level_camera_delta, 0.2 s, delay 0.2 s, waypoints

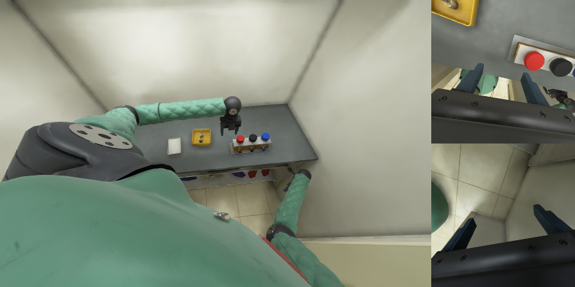R 569 1099 352, 0 100 0, 78 0 62, 110. L 78 673 533, 0 100 0, 99 0 13, 72. Base. Head 34 55. Camera 1677, 0 83 56, 100 0 0

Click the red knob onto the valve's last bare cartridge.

R500500500 L414493478499499501500 B500500500
